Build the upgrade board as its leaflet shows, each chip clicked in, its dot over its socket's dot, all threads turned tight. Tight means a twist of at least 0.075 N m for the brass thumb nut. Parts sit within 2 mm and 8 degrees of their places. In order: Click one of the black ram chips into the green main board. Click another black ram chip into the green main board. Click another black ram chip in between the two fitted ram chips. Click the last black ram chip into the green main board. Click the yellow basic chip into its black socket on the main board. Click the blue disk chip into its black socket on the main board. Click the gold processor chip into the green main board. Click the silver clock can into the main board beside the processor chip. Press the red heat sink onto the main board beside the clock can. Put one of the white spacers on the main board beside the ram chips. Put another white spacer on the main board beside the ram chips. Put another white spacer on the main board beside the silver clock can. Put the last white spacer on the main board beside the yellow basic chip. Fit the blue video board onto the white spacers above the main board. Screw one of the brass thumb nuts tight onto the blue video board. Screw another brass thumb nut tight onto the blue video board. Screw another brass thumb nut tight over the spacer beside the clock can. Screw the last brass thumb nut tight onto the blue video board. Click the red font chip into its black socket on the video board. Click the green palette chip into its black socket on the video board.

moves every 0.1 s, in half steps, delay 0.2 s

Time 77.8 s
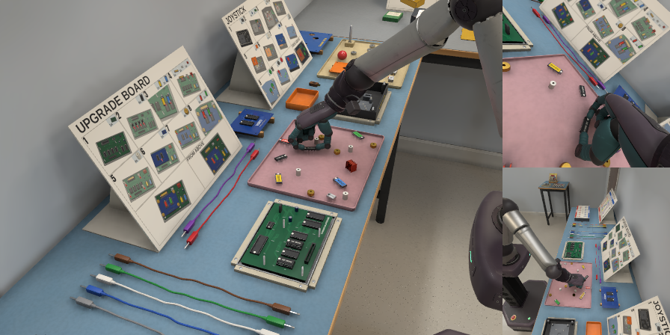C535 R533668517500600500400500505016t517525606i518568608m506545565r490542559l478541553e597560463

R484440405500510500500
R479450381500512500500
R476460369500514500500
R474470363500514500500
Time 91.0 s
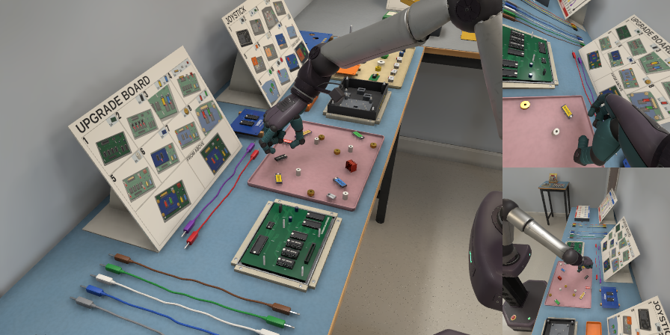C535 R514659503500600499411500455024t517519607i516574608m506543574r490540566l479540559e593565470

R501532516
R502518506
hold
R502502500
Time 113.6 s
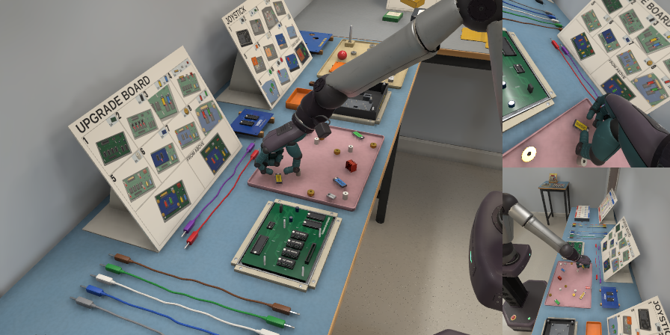C535 R511667488500600500400500499012t517528606i517566608m506543574r490540566l479539560e595558456

R504514500
R502514500
R502514500
R502512500
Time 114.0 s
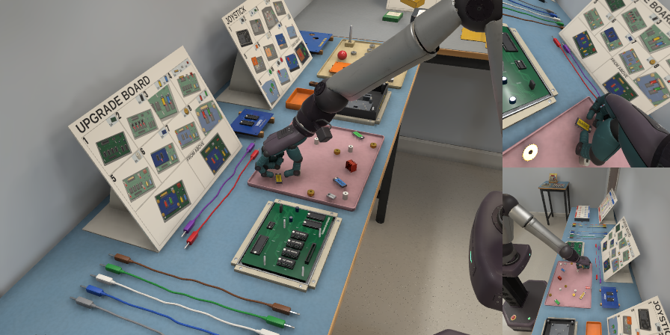C535 R511670488499600500400499498012t517528606i517566608m506543574r490540566l479539560e595559458

R502508500
hold
hold
hold
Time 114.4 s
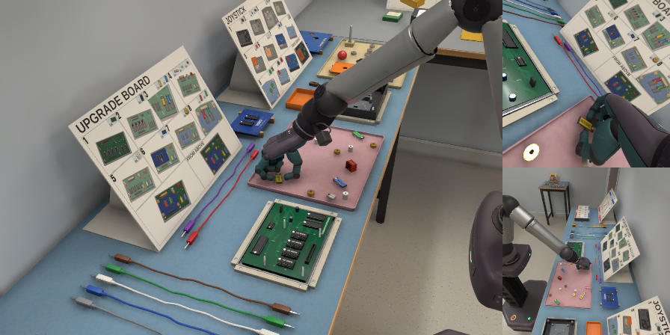C535 R511671488499600500400499498012t517528606i517566608m506543574r490540566l479539560e594560459

Rt500505500i500495500
hold
hold
Ri500495500
Ri501495500
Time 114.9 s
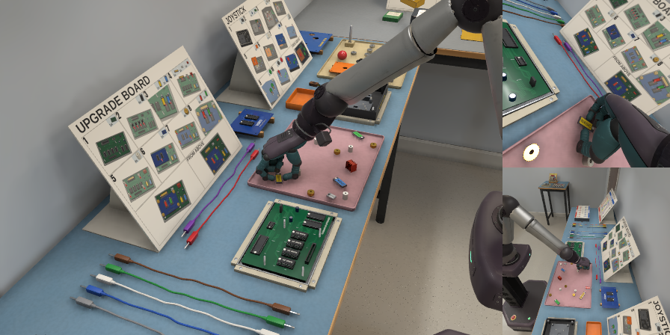C535 R511671488499600500400499498006t517532606i518562608m506543574r490540566l479539560e594560459

Rt500499500i500499500
R502500500t500500499i500499499m500500499r500500499l500500499
Rt501503498i501497498m500500497r500500497l501500497
hold
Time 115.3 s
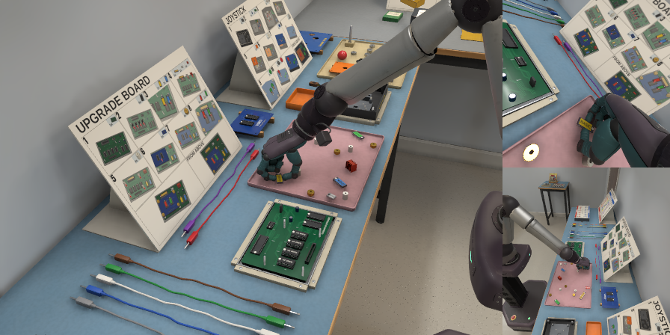C535 R511671488499600500400499498005t517531606i518560608m506544574r490540566l479539560e594560459

Rt501505498i501495498m500500497r500500497
Rt500504499m500500497r500500497l501500497
Rm500500497
Rm500500497r500500497
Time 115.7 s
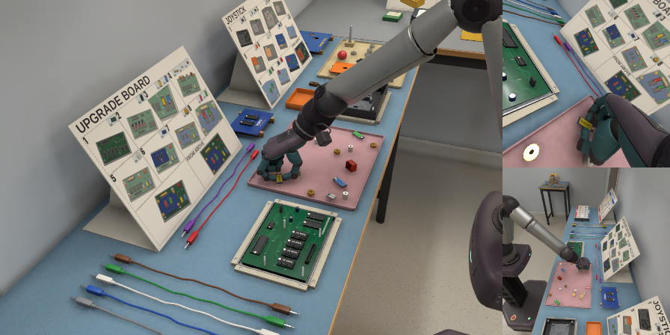C535 R511671488499600500400499498004t518533606i519560608m507544570r490540562l479539557e594560459

Rm500500497r500500497l500500498
R502498500
R502490500m500500497r500501497l500500498
R502478498
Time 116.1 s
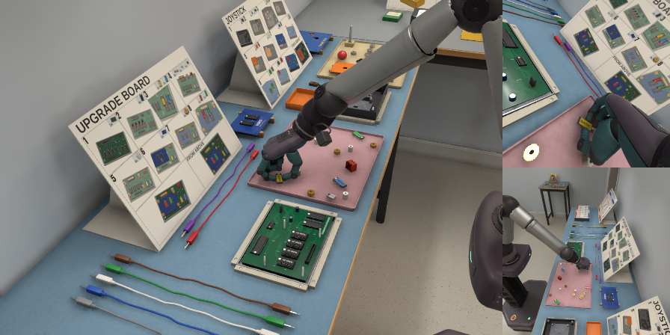C535 R511671488499600500400499498004t518533606i518560608m507544567r491540559l479539554e594560459

R503456492500494500500
R507440484500488500500m500501498r499501499l500501499
R512434471500478500500
R518438461500468500500
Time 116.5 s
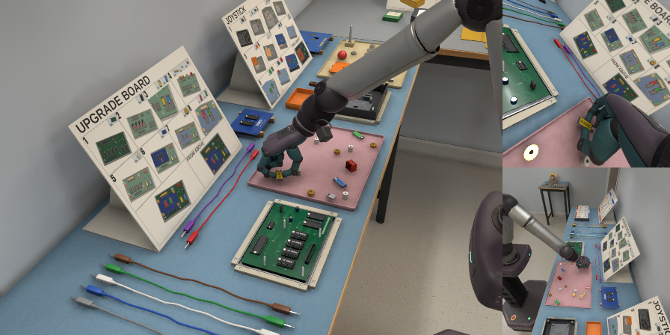C535 R511666487499600500400499495004t518533606i518560608m507544564r490541557l479540552e597558456

R519448449500460500500r500501499l500501499
R522458443500454500500
R522468439500452498500
R524476436500450498500e513492487
